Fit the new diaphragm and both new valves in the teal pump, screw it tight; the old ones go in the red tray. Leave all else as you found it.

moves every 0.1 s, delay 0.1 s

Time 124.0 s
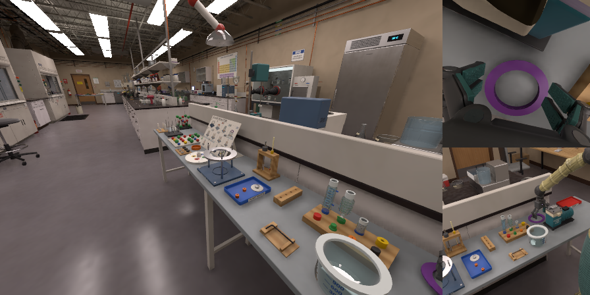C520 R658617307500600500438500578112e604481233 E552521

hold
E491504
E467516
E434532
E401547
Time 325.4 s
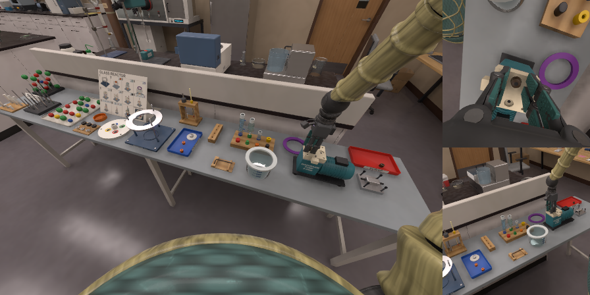C545 R608632379500600500533500595034e596476310 E500546

hold
hold
hold
hold
R500500499500500500494
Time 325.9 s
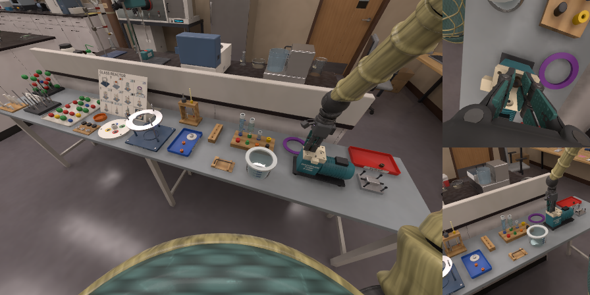C545 R608632379500600500533500595015e596476310 E500546

hold
hold
hold
R500488500
R503478500
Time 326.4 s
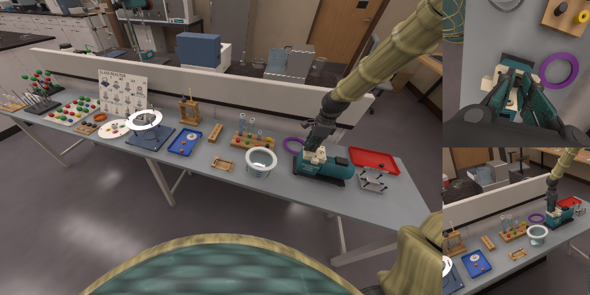C545 R608632379500600500533500595015e596476310 E500546

R519479501
R537487502e526501487
R549495503
R553499503
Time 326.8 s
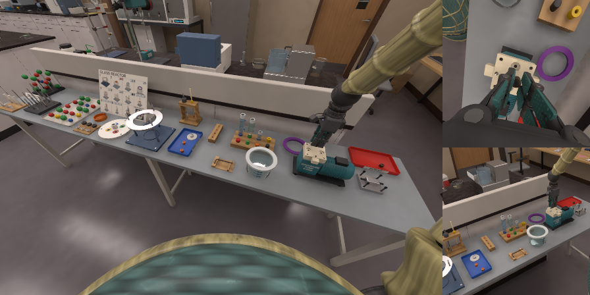C545 R619624379500600500533500595015e605475303 E500546

R552499502
R551499502e531512494
R552499502
R554501502
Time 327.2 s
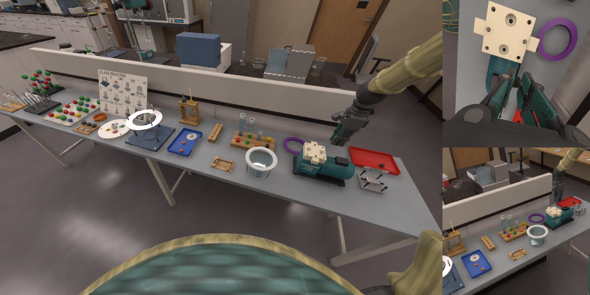C545 R639623380500600500533500595015e615478301 E500546

R553500502
R551499503e528517495
R551499502e529518495
R553501502e527519496
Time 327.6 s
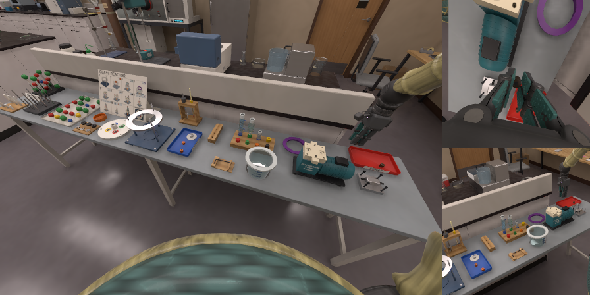C545 R662623381500600500533500595015e628485299 E500546

R553502503e525521498
R551503503e525523499
R550508502
R548516501
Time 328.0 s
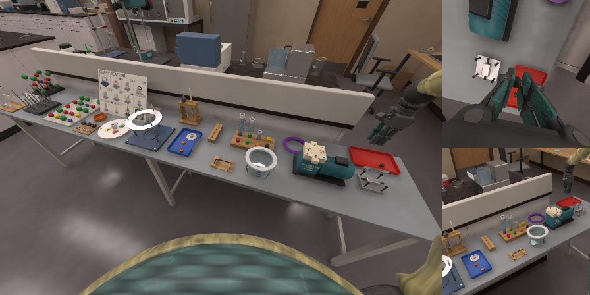C545 R685624383499600500533500595015e640495297 E500546

R542527502
R535535502
R525541502e518535510
R515541501e515532509
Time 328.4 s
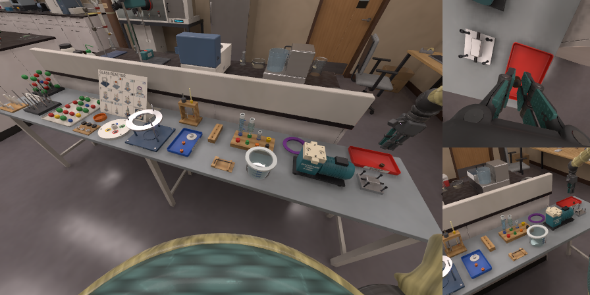C545 R704635383499600499533501595015e649509301 E500546

R507537500
R502530500
R498520500
R497511500
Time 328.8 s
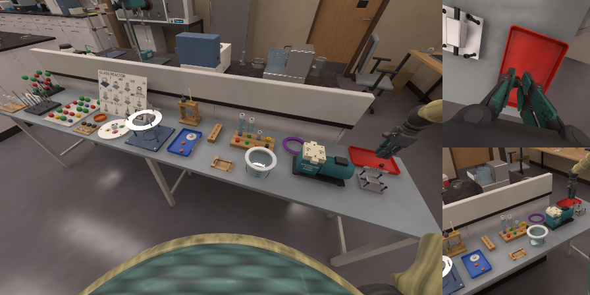C545 R709652384500600500533500594015e653521305 E500546

R496504499
hold
hold
hold
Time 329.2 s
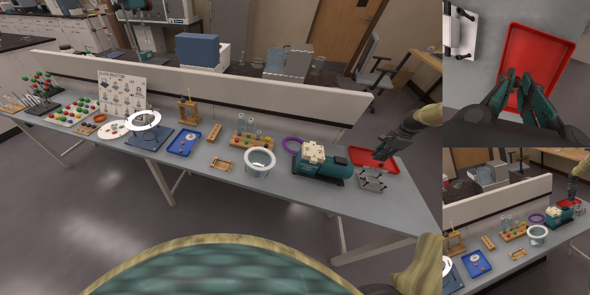C545 R707656384500600500533500595015e651522306 E500546

hold
hold
hold
R500501500
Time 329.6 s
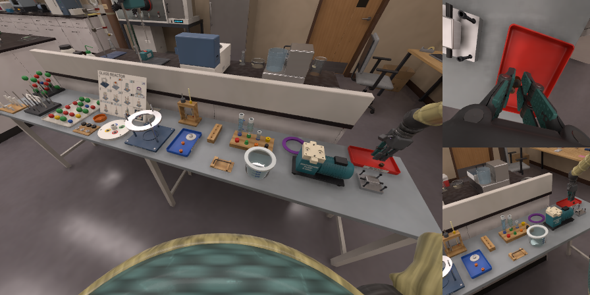C545 R707655384500600500533500595015e652522306 E500546

hold
hold
hold
R500510500
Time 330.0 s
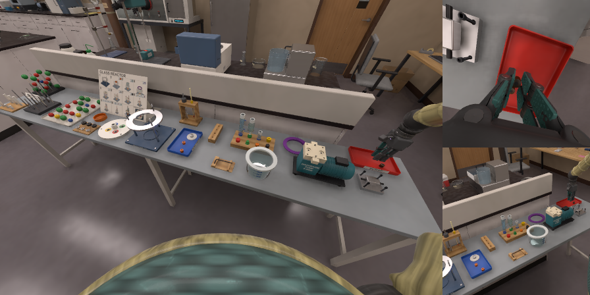C545 R709655384500600500533500595015e654523306 E500546

R499516501
R499518500
R498515500
R498512499
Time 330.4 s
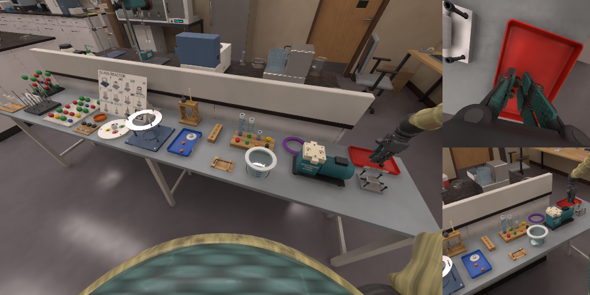C545 R709661384500600500533500595015e654527308 E500546

R499509500
R499505500
R499502500500500500515
R499502499
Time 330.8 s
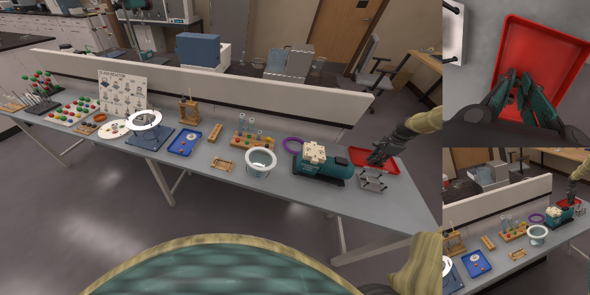C545 R709665384500600500533500595015e654529309 E500546

hold
hold
hold
hold
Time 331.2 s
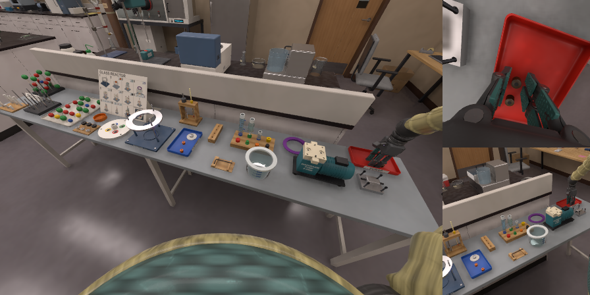C545 R709666384500600500533500595030e655530309 E500546

hold
hold
hold
R498497500
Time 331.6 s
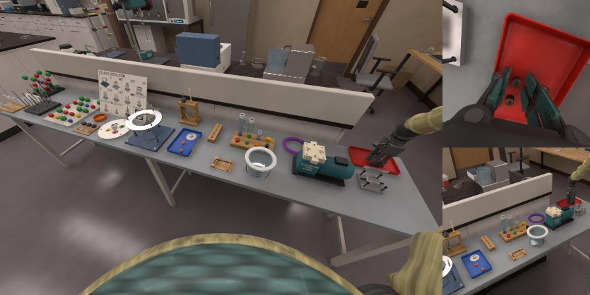C545 R708666384500600500533500595030e654530309 E500546

hold
hold
hold
R500500499
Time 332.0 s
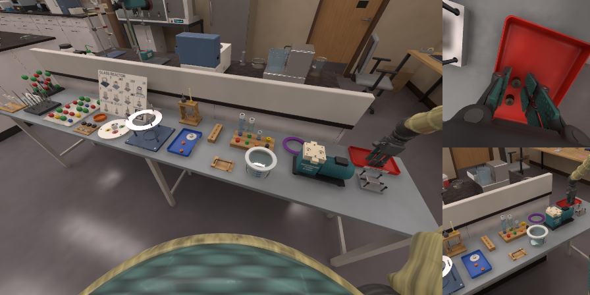C545 R709665384500600500533500595030e655530309 E500546

R500498499
R500488499e502494494
R499476500500499500540
R498461500500493500540
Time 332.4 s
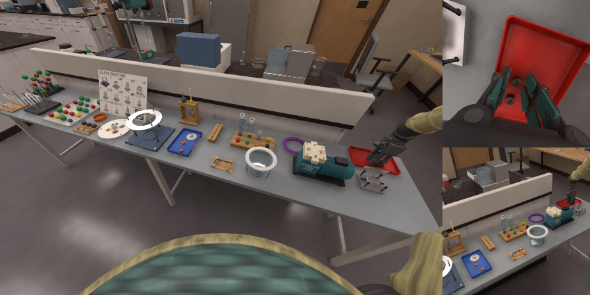C545 R709664384500600500533500595030e655528308 E500546

R497451500500486500540
R492450500500483500540
R488453499500482499540e500476481
R482458499499481499526
